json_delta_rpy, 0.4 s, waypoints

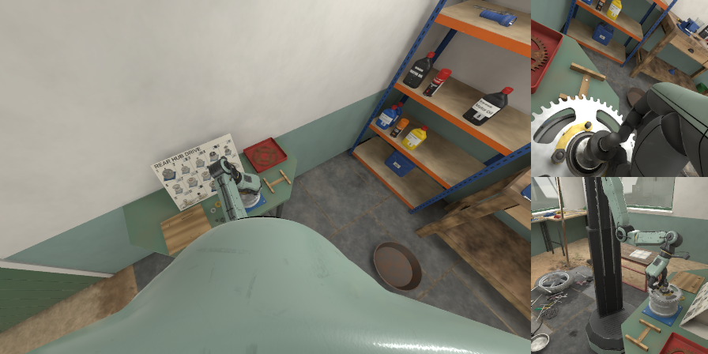R 549 51 148, -1 9 -100, 9 -99 -9, 1, tips 22 41 129, 25 68 131, 8 54 77, -14 50 70. Base. Head -3 58. Camera 100 -3 992, 53 -3 -85, -5 -100 0

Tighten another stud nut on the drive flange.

{"arm": {"position": {"x": 0.1, "y": -2.1, "z": 0.4}, "rotation": {"roll": -0.3, "pitch": -0.1, "yaw": 36.7}, "grip": 0.05, "thumb": {"thumb_x": 0.0, "thumb_y": -2.5, "thumb_z": 0.0}, "index": {"index_x": -0.9, "index_y": 5.2, "index_z": 0.1}, "middle": {"middle_x": -0.5, "middle_y": -0.7, "middle_z": 8.5}, "ring": {"ring_x": 0.0, "ring_y": -1.2, "ring_z": 8.4}}}
